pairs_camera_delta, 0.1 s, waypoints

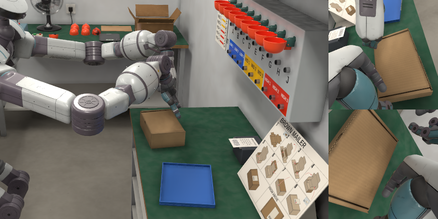R 61 21 1920, 44 90 -2, 7 -1 100, 27, tips 21 24 153, 22 90 155, 9 55 93. L -10 -87 2088, -24 80 55, -46 -59 67, 10, tips 22 -36 153, 24 -77 154, 8 -54 92. Base. Camera 952, 4 -91 -41

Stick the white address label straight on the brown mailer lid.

R: position x=+20 y=+5 z=-9 rotation rx=-3.8 ry=-5.6 rz=-6.8 grip=-5 thumb thumb_x=+0 thumb_y=+4 thumb_z=+0 index index_x=+0 index_y=-3 index_z=+0 middle middle_x=+0 middle_y=+0 middle_z=+0 | L: position x=-1 y=-1 z=-1 rotation rx=-0.1 ry=-0.1 rz=+0.3 grip=-2 thumb thumb_x=+0 thumb_y=-2 thumb_z=+0 index index_x=+0 index_y=+1 index_z=+0 middle middle_x=+0 middle_y=+0 middle_z=+1 | base forward=+0 left=+0 turn_left=+0.0
